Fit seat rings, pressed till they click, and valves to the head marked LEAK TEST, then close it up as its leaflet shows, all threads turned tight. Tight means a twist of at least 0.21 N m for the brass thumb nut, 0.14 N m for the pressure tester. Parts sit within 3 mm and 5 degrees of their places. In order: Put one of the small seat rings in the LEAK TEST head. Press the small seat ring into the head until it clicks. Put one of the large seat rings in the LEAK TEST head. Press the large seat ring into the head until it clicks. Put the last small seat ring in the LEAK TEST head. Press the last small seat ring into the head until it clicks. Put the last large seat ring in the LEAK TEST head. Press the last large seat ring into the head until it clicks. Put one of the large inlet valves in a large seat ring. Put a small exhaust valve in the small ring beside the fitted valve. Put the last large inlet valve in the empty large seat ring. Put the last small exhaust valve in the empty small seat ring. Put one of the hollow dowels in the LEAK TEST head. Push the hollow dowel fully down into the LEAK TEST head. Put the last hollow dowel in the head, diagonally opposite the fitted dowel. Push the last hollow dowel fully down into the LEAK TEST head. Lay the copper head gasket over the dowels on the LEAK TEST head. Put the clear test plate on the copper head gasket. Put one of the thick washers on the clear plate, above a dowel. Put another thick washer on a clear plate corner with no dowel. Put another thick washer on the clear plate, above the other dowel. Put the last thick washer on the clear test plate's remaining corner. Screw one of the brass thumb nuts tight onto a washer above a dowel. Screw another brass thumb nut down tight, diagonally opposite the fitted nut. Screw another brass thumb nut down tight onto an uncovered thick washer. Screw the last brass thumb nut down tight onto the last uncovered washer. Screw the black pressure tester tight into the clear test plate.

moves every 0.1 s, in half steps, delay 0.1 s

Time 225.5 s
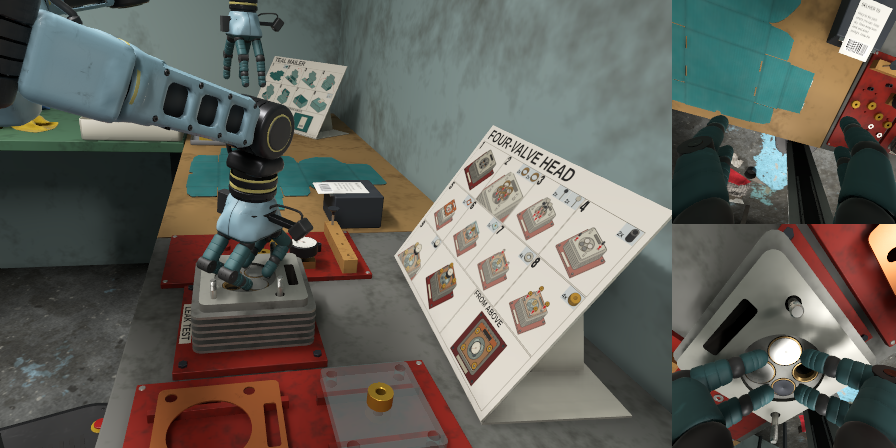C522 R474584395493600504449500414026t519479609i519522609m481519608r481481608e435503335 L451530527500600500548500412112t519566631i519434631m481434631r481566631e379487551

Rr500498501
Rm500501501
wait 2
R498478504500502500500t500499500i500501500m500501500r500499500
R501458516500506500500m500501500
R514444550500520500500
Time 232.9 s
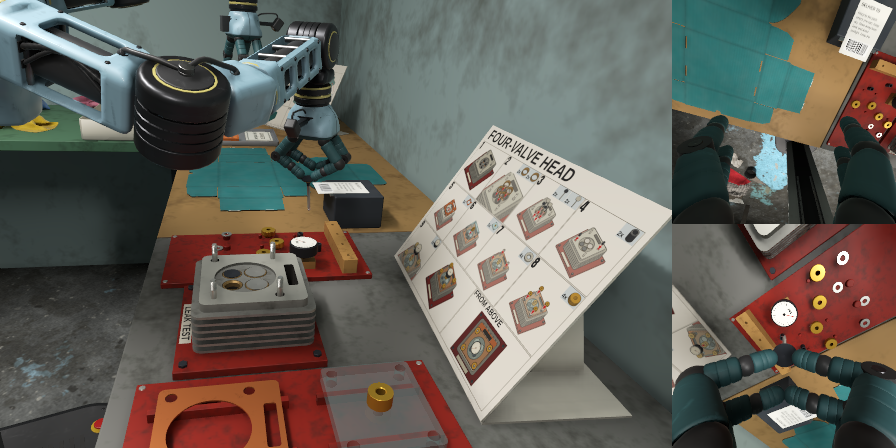C522 R492561442504600508407501537011t519487609i519515609m481508606r481493606e458522366 L451530527500600500548500412112t519566631i519434631m481434631r481566631e378487551

R440486350496526504500
R440494350497526503500
R441502352497526503500
R444516360497526503500
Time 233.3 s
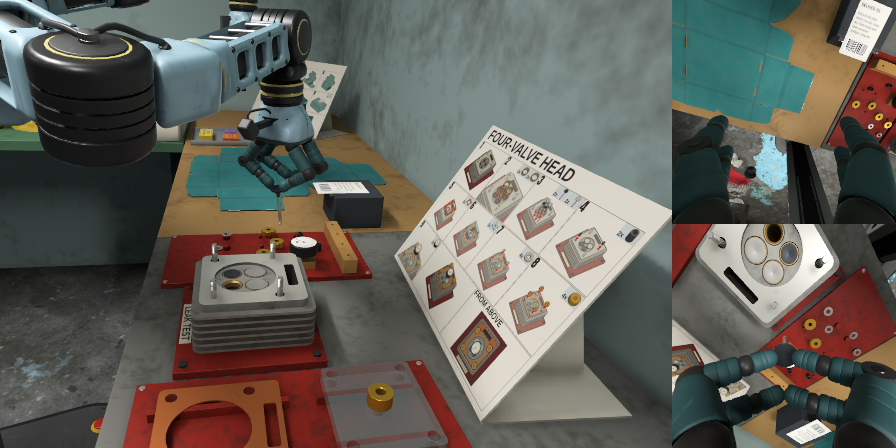C522 R482559417505600506414501551011t519487609i519515609m481508606r481493606e444510342 L451530527500600500548500412112t519566631i519434631m481434631r481566631e379487551

R448530373498524504500
R460544406498518504500
R474548439
R488536470
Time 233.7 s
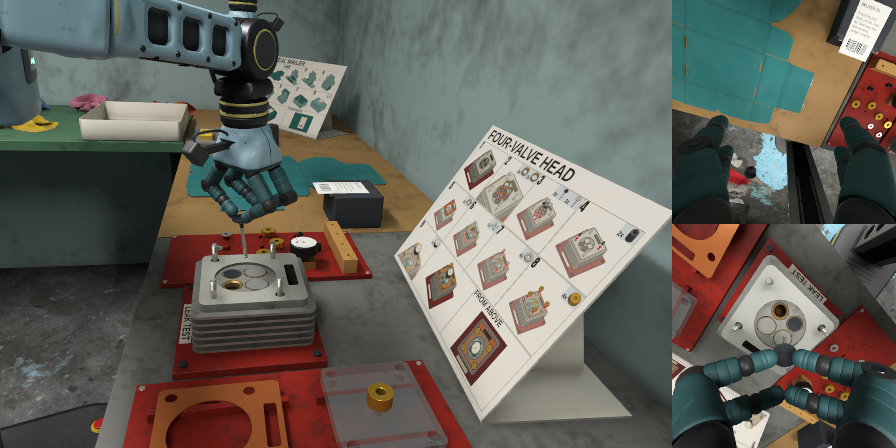C522 R474565397504600505421500561011t519487609i519515609m481508606r481493606e430493332 L450530527500600500548500412112t519566631i519434631m481434631r481566631e379487551

R495518489499502501500
hold
hold
hold
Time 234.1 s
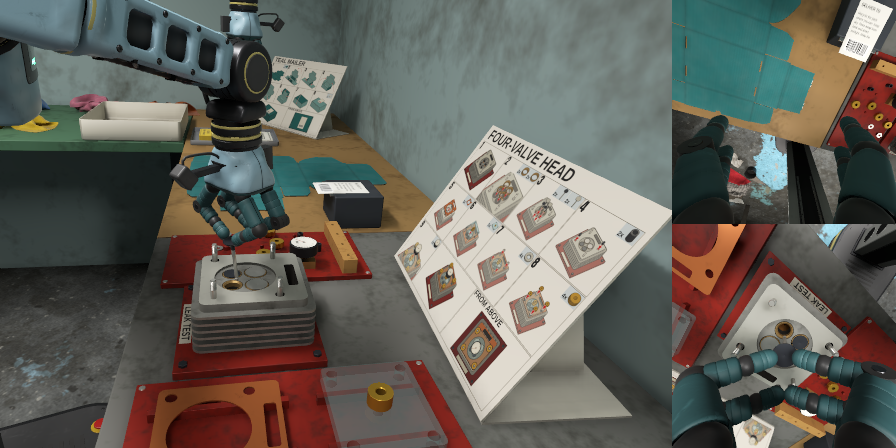C522 R473568394503600504422500562011t519487609i519515609m481508606r481493606e429493332 L451530527500600500548500412112t519566631i519434631m481434631r481566631e379487551

hold
hold
R498500504
hold
hold
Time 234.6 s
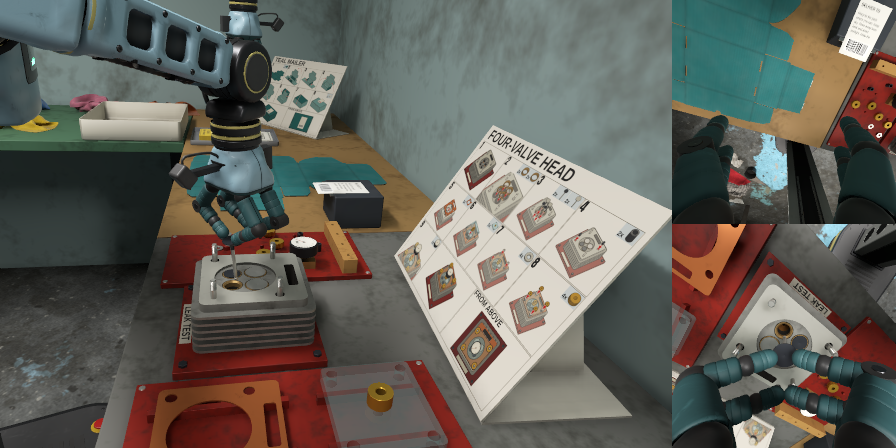C522 R473568395503600504422500562011t519487609i519515609m481508606r481493606e429493332 L451530527500600500548500412112t519566631i519434631m481434631r481566631e379487551

hold
hold
R499504499
R500510497
R500518497
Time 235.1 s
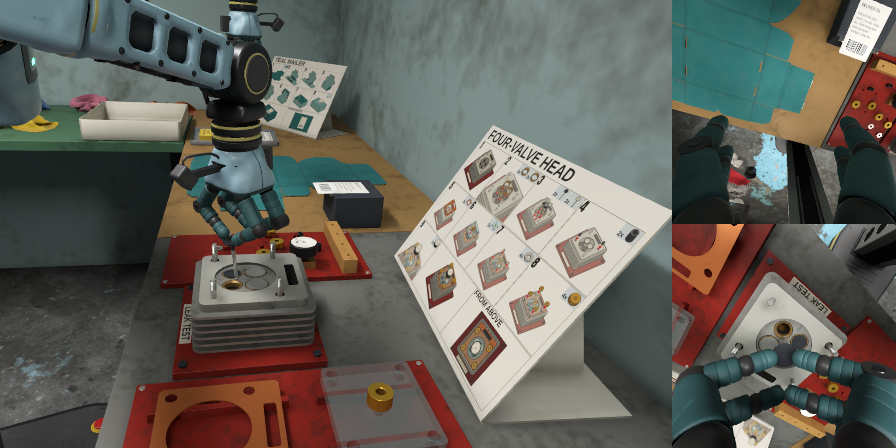C522 R473569395503600504422500562011t519487609i519515609m481508606r481493606e430493332 L451530527500600500548500412112t519566631i519434631m481434631r481566631e379487551

R499522499
R497526500
R497530500
R497532500
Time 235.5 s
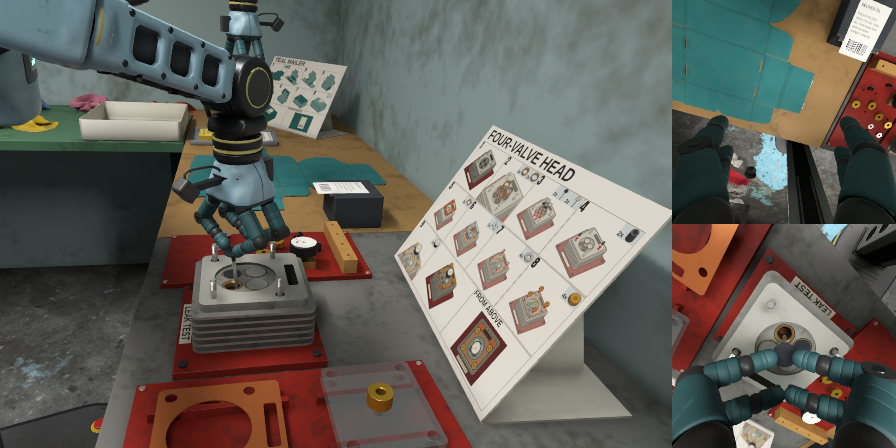C522 R474574394503600504422500562011t519487609i519515609m481508606r481493606e431495332 L451530527500600500548500412112t519566631i519434631m481434631r481566631e379487551

R497534500
R497534500501500499500
R497534500503500497500
R499530501504500496500
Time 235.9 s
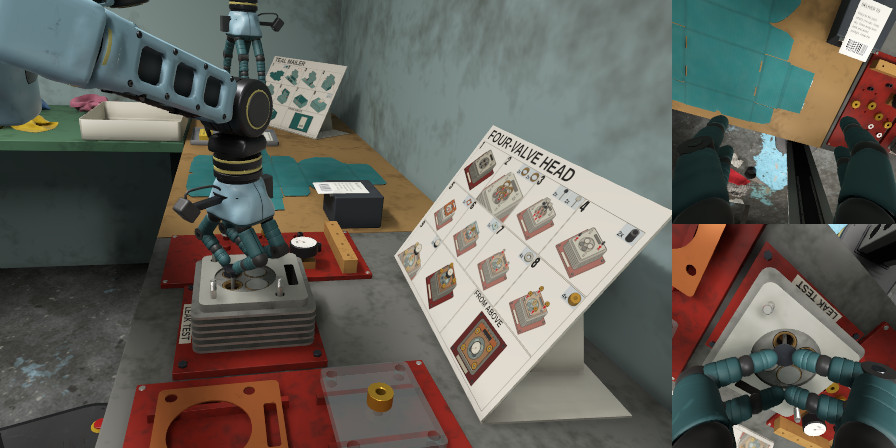C522 R474580394503600505422500562012t519487609i519515609m481508606r481493606e432497333 L451530527500600500548500412112t519566631i519434631m481434631r481566631e379487551

R497526500504500496500
R499518501
R499510501502500496500
R499504501
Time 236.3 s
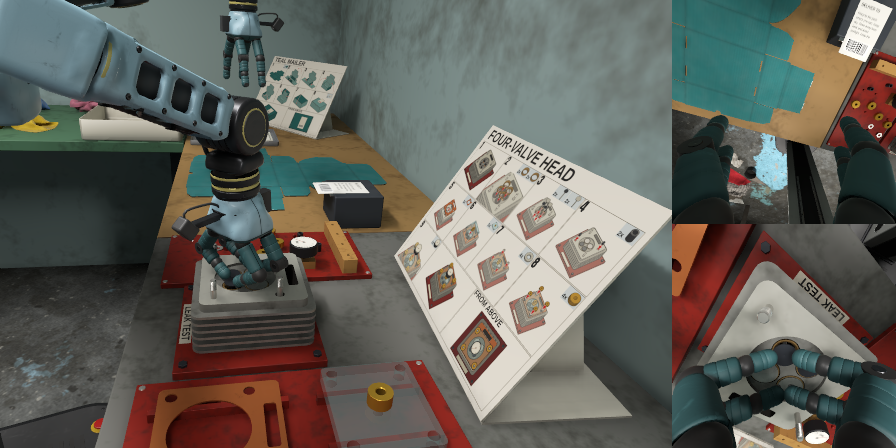C522 R474584394505600507422500562012t519487609i519515609m481508606r481493606e432497333 L451530527500600500548500412112t519566631i519434631m481434631r481566631e379487551

hold
hold
Rt500503497i500495497
Rt500501499i500498499
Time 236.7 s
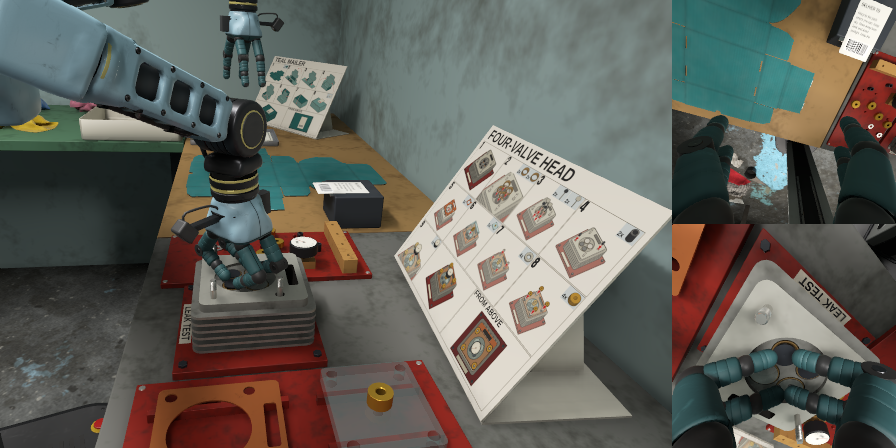C522 R474584394506600507422500562012t519487610i519515609m481508606r481493606e432497333 L451530527500600500548500412112t519566631i519434631m481434631r481566631e379487551

Rt500499500i500501500m500501500r500499500
Rt500497500i500504500m500503500r500497500
Rt500495500i500506500m500506500r500494500
Ri500506500m500508502r500491502
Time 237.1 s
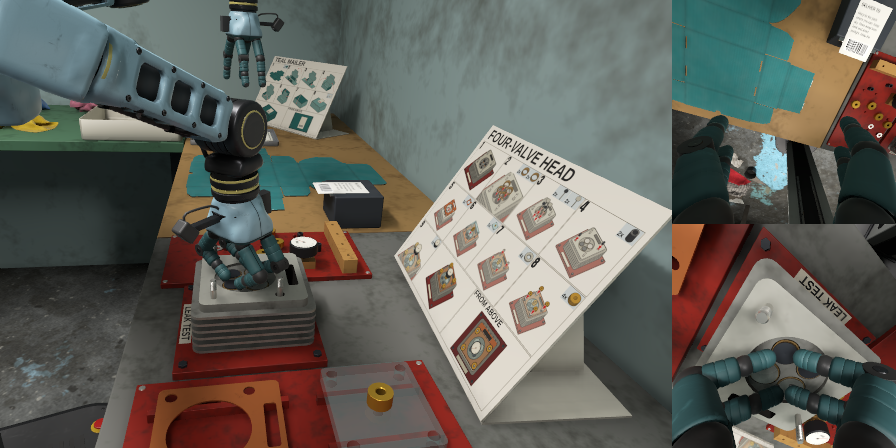C522 R474584395506600507422500562017t519484610i519517609m481510606r481490606e432497333 L451530527500600500548500412112t519566631i519434631m481434631r481566631e379487551

Ri500501500m500508502
Rm500506503r500494503
hold
hold
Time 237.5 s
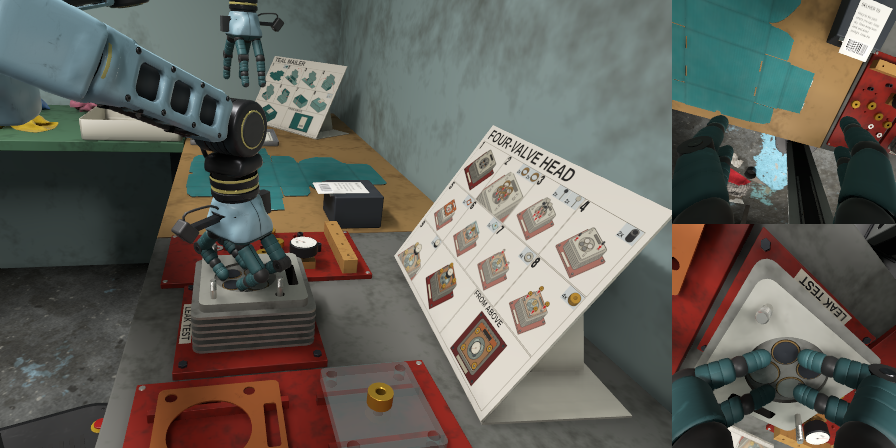C522 R474584394506600507422500562021t519481610i519519609m481517609r481483608e432497333 L451530527500600500548500412112t519566631i519434631m481434631r481566631e379487551

R497478503500498500500t500501500
R498458513500492500500
R503440544501474499500
R508438584506450497500
R514452625509426497500
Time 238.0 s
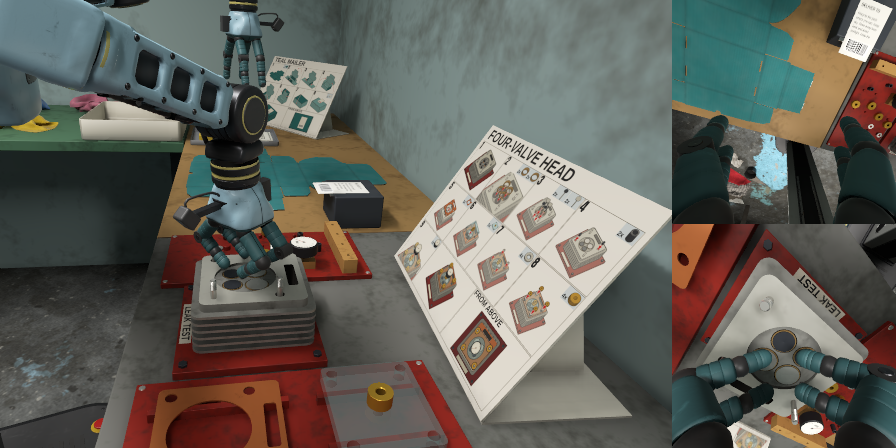C522 R474577398506600508417501556020t519482610i519519609m481518609r481482609e433499334 L450530527500600500548500412112t519566631i519434631m481434631r481566631e379487551

R518472649511410497500
R519494659511402497500
R518508660511400497500e582610618
R516520659513400499500
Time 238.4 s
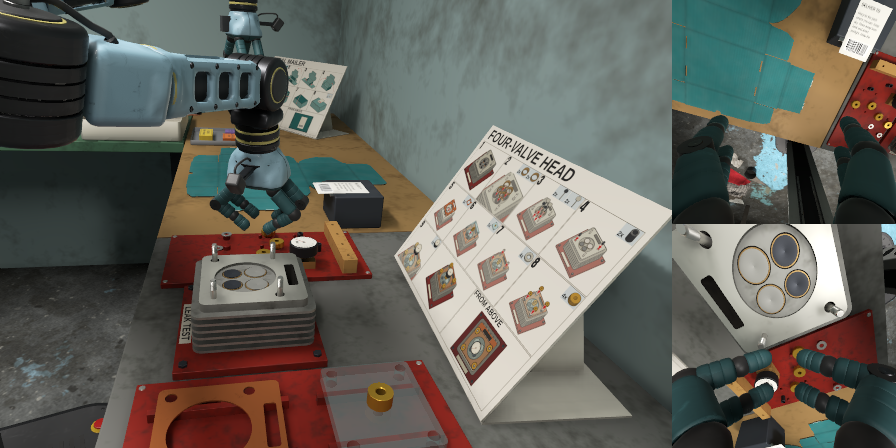C522 R478573423500599515400499507020t519482610i519519609m481518609r481482609e447519348 L451530527500600500548500412112t519566631i519434631m481434631r481566631e379487551

R518528655511400500500
R516538650511402503500
R518548643511404503500
R517558633510410504500
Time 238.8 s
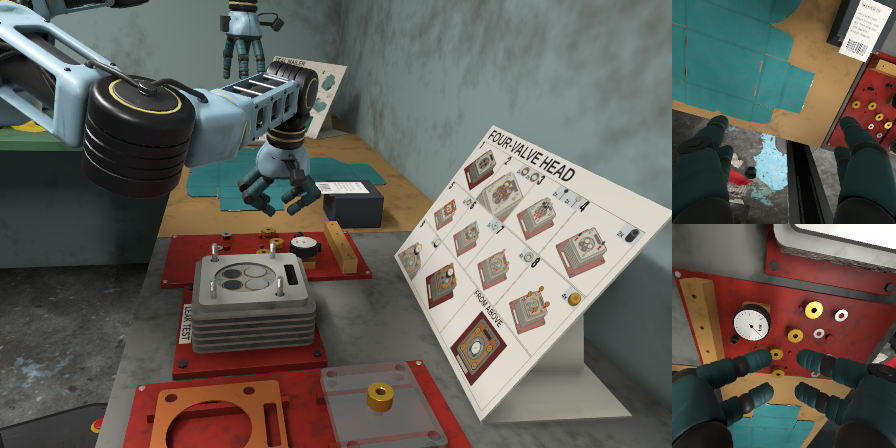C522 R481578449488598518413498450020t519482610i519519609m481518609r481482609e457530373 L451530527500600500548500412112t519566631i519434631m481434631r481566631e378487551

R519566618508420503500
R514568587507440502500
R509562555504462499500
R504542524503482497500
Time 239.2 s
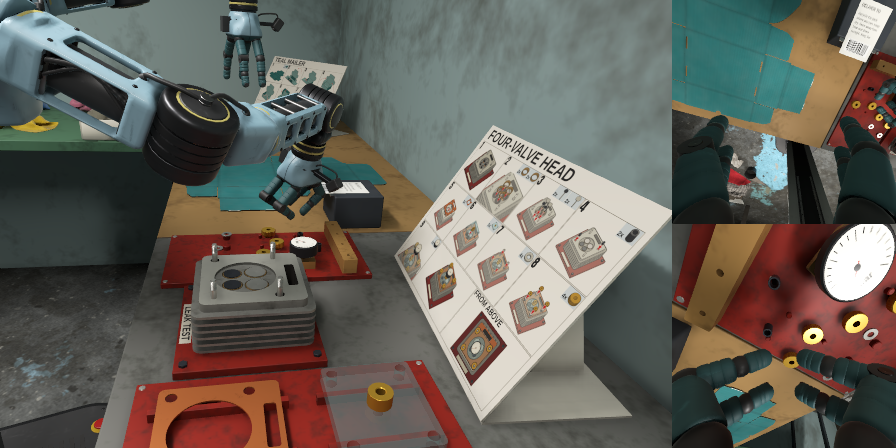C522 R483589469476596514444499417020t519482610i519518609m481518609r481482609e458533395 L451530527500600500548500412112t519566631i519434631m481434631r481566631e378487551

R503522506
hold
hold
R499500499
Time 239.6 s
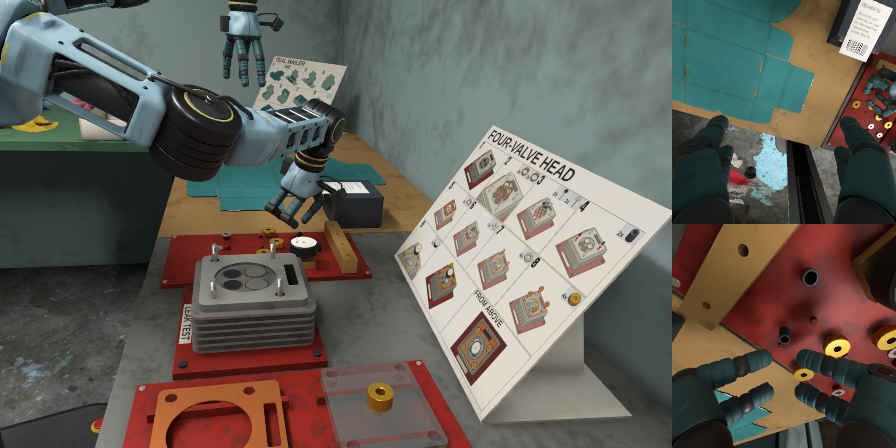C522 R484593470476596514449500414020t519482610i519518609m481518609r481482609e458533397 L450530527500600500548500412112t519566631i519434631m481434631r481566631e378487551

hold
R499498499500500500500
R499504499
R500516497
R499526499
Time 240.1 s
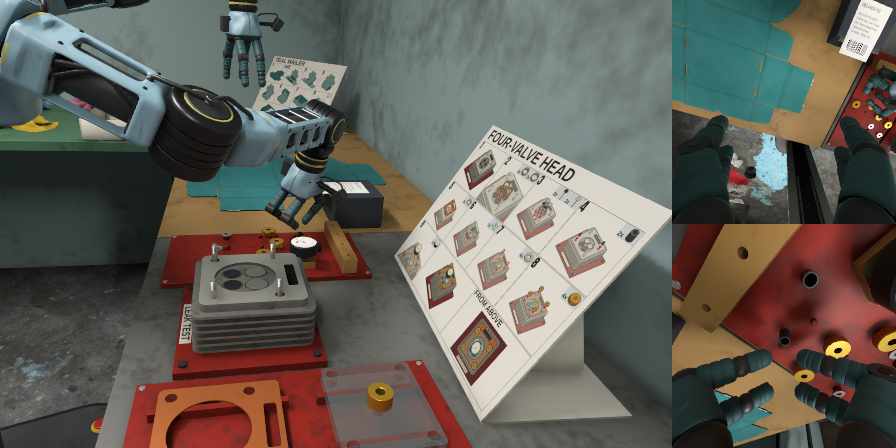C522 R484594471476596514448500414020t519482610i519518609m481518609r481482609e458533397 L450530527500600500548500412112t519566631i519434631m481434631r481566631e378487551

R499530496
R499526499
R499518499
R499510499
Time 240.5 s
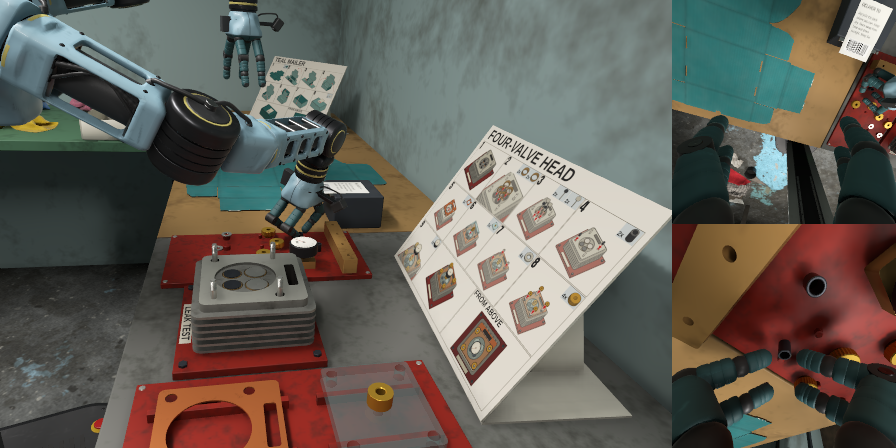C522 R484599470476596514448500414020t519482610i519518609m481518609r481482609e457535398 L450530527500600500548500412112t519566631i519434631m481434631r481566631e378487551

hold
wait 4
R497498497
hold
hold
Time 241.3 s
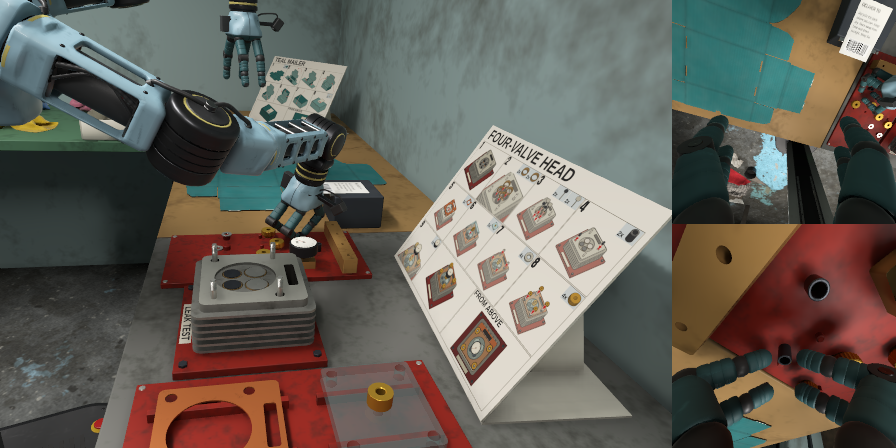C522 R484599470476596514448500414020t519482610i519518609m481518609r481482609e457535398 L450530527500600500548500412112t519566631i519434631m481434631r481566631e378487551

hold
Rt500505499i500495500m500495500r500505500
hold
Rt500505500m500495500
Rt500505500i500495500m500495500r500505500
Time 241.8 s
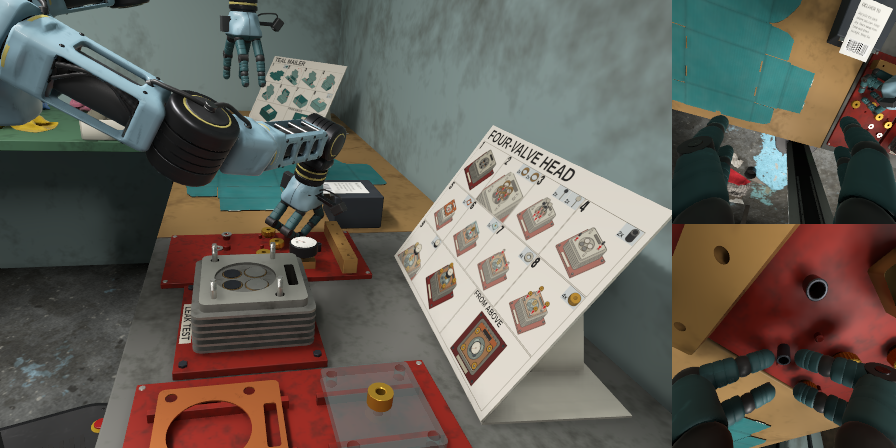C522 R484599470476596514448500414012t519486609i519515609m481514609r481486609e457535398 L450530527500600500548500412112t519566631i519434631m481434631r481566631e378487551

Rt500505500i500495500m500495500r500505500
Rt500500499i500500501m500495500
R499500499t500499499i500501499m500495500r500505500
Ri500501499m500495500r500505500
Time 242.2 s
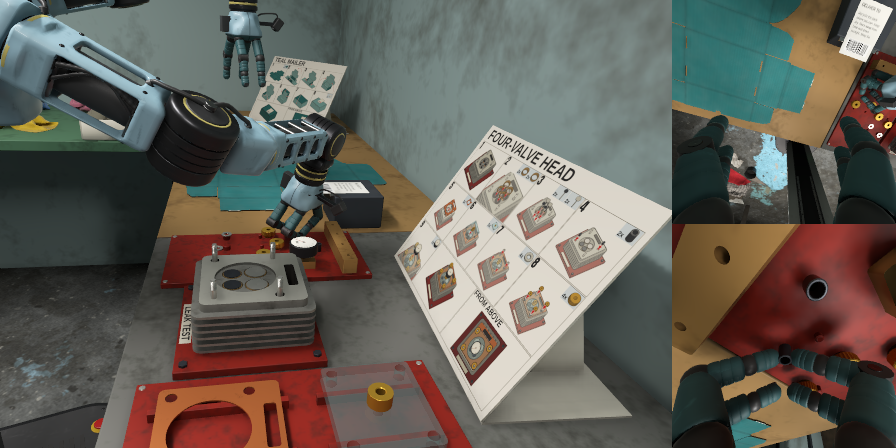C522 R484599470476596514448500414009t519488609i519513610m481509609r481491609e457535398 L450530527500600500548500412112t519566631i519434631m481434631r481566631e378487551

Rm500496500r500505500
Rt500501500i500497499m500499499r500500499
Rt500502499i500495498m500498498r500501498
Rm500498497
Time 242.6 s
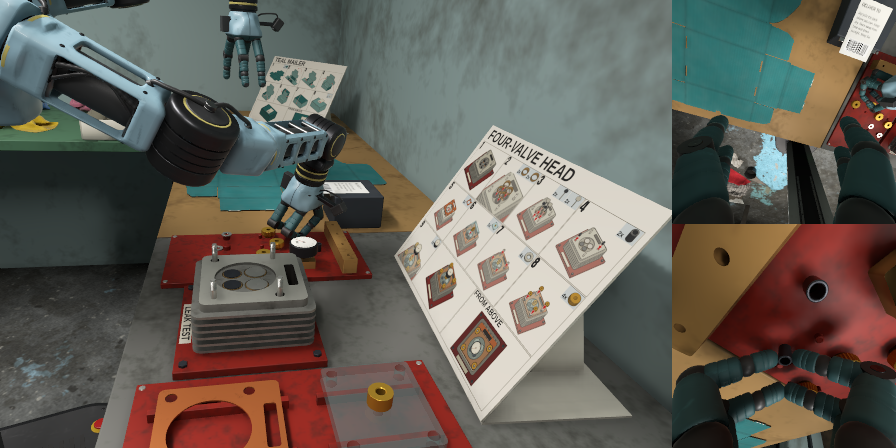C522 R484599470476596514448500414009t519488609i519514609m481507609r481493609e457535398 L450530527500600500548500412112t519566631i519434631m481434631r481566631e378487551

Rt500503499r500502498
hold
hold
R496478496
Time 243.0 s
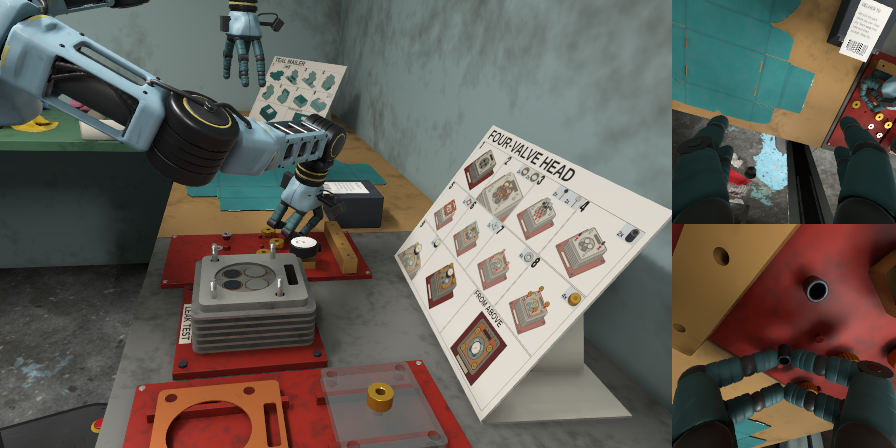C522 R484599470476596514448500414007t519489609i519512609m481506608r481493608e457535398 L450530527500600500548500412112t519566631i519434631m481434631r481566631e378487551

R493456490
R482430464500502500500
R469418433500504500500
R454418400500506500500
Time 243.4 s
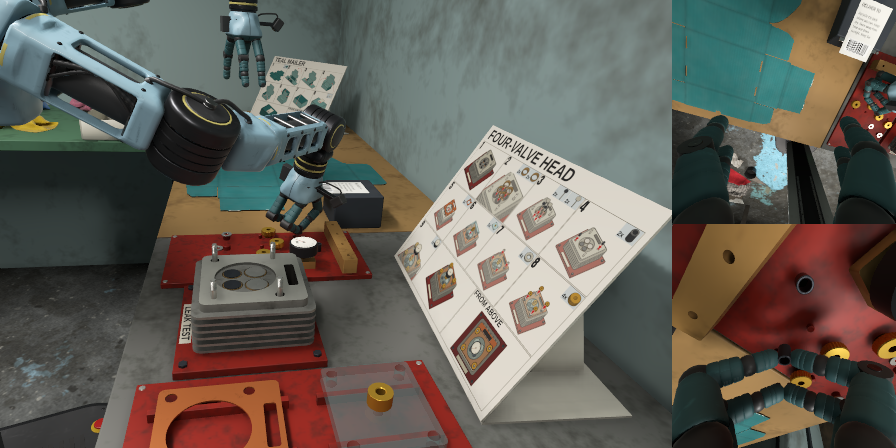C522 R483592467477596514448500415007t519489609i519512609m481506608r481493608e458533389 L451530527500600500548500412112t519566631i519434631m481434631r481566631e378487551

R443426377501506501500
R437434364500508503500
R434444358500508503500
R432452357498508504500
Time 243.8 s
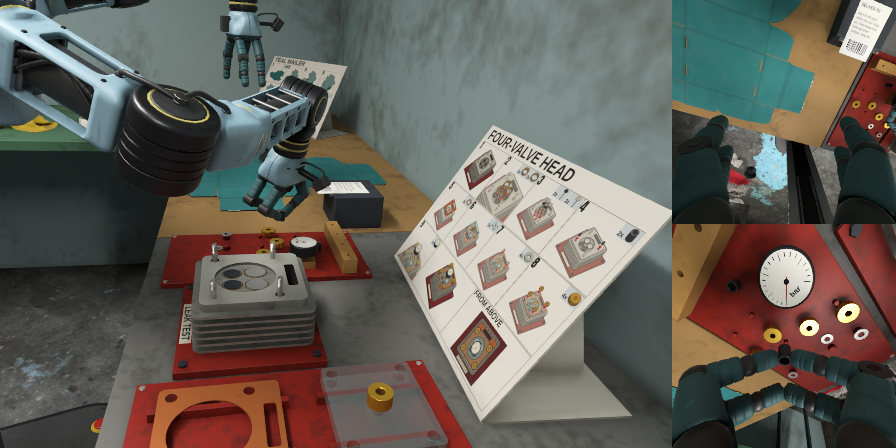C522 R474579447479596516444502417007t519489609i519512609m481506608r481493608e454527364 L450530527500600500548500412112t519566631i519434631m481434631r481566631e378487551

R432460357498508504500
R432468360497508503500
R436476367497508503500
R449492391
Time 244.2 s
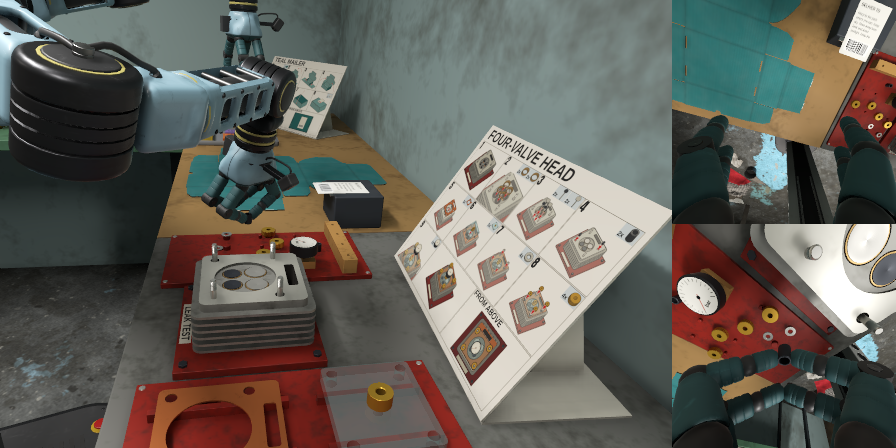C522 R463573423479596517440501420007t519489609i519512609m481506608r481493608e442512341 L451530527500600500548500412112t519566631i519434631m481434631r481566631e379487551

R462506420500504503500
R477510456500502503500
R488506479
hold
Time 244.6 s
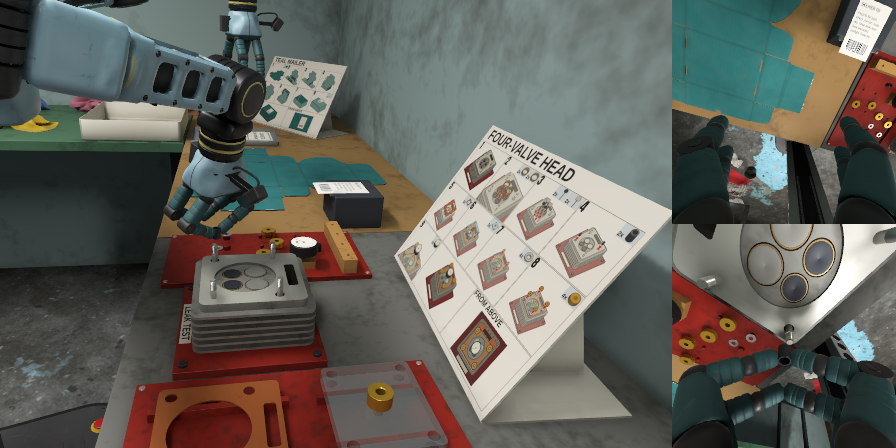C522 R457573410479596518438501422007t519489609i519512609m481506608r481493608e434501334 L450530527500600500548500412112t519566631i519434631m481434631r481566631e379487551

hold
hold
R499502501t500503498i500496498m500497498r500503498
R498504504t500505496i500493496m500495496r500505496
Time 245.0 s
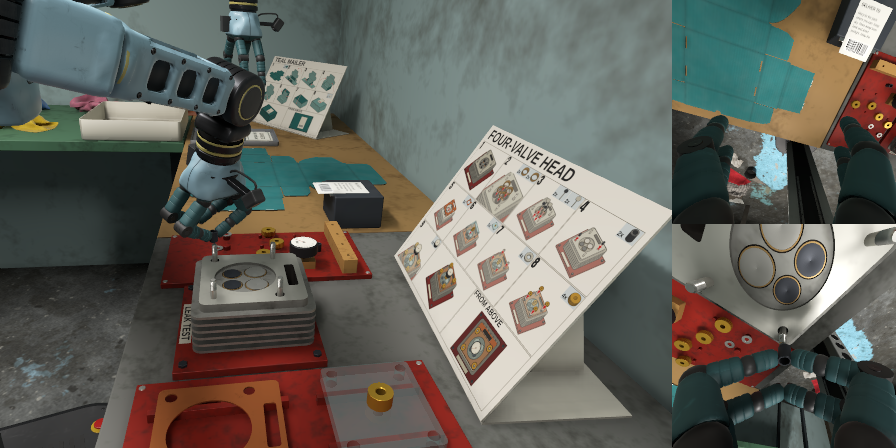C522 R457573410478596517438500422007t519489609i519512609m481506608r481493608e434501334 L451530527500600500548500412112t519566631i519434631m481434631r481566631e379487551

R498508504t500506495i500491494m500492494r500508494
R499510501
R497514500i500491494
R497518500t500505497
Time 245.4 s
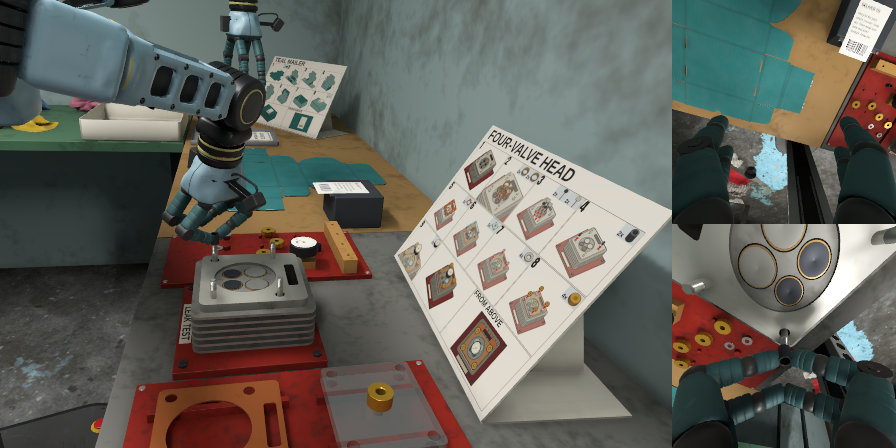C522 R457575410478596517438500422006t519490607i519512609m481505607r481494607e435502335 L451530527500600500548500412112t519566631i519434631m481434631r481566631e379487551

R496522501
R497524500
R497524500
R499522499
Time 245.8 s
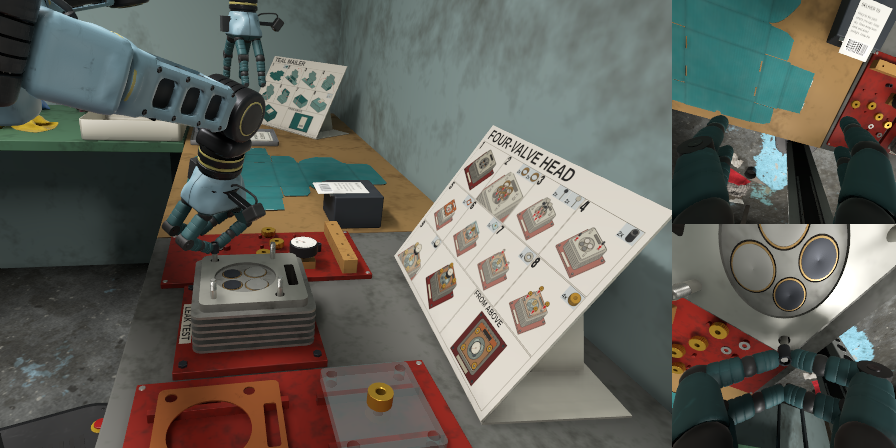C522 R457579410478596517438500422006t519490608i519512609m481505607r481494607e436503335 L451530527500600500548500412112t519566631i519434631m481434631r481566631e379487551

R497516500
R499512501
hold
hold
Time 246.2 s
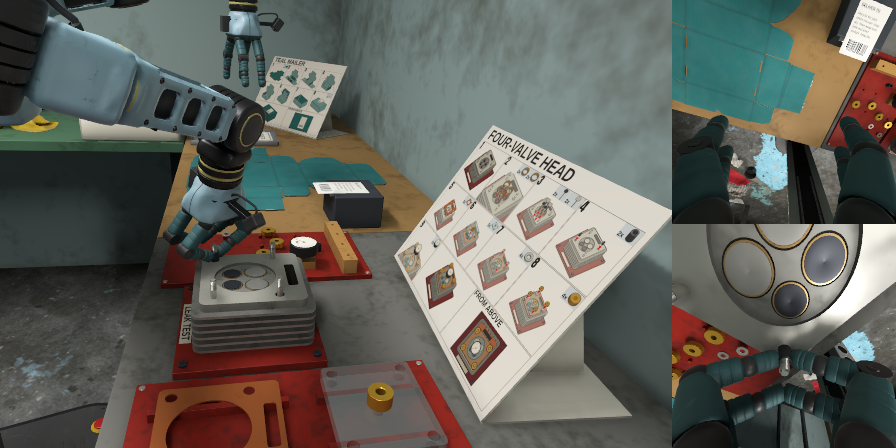C522 R457582410478596517438500422006t519490608i519512609m481505607r481494607e436505335 L450530527500600500548500412112t519566631i519434631m481434631r481566631e379487551

hold
Rt500504498i500493496m500495497r500505497
Rt500501500i500497499m500498499r500502499
Rt500499500i500501500m500501500r500499500
Rt500497500i500503500m500503500r500497500
